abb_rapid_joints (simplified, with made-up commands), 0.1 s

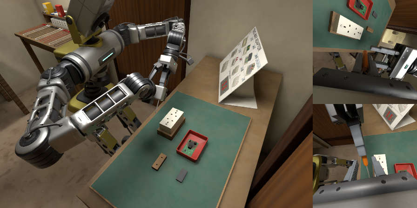R joints 91 54 -80 118 -64 59 -29, 379 -56 207, 0 71 -71, 100 -1 -1, 40. L joints 91 40 -79 115 108 -57 73, 378 -18 212, -1 -71 -71, 0 -71 71, 15. Torso joints 365. Base. Camera 618 -555 668, -33 65 -68, 91 41 -5
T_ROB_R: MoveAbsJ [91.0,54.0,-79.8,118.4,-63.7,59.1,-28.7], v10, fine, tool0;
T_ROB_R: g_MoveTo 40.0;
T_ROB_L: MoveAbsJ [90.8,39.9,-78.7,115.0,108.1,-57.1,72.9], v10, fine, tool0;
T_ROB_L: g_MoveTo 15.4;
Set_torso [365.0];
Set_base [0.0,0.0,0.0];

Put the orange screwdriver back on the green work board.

T_ROB_R: MoveAbsJ [90.0,52.2,-81.0,118.7,-66.3,56.9,-27.2], v150, fine, tool0;
T_ROB_L: MoveAbsJ [90.8,39.9,-78.7,115.0,108.2,-57.1,72.9], v10, fine, tool0;
T_ROB_L: g_MoveTo 0.0;
Set_base [-0.2,0.0,0.0];
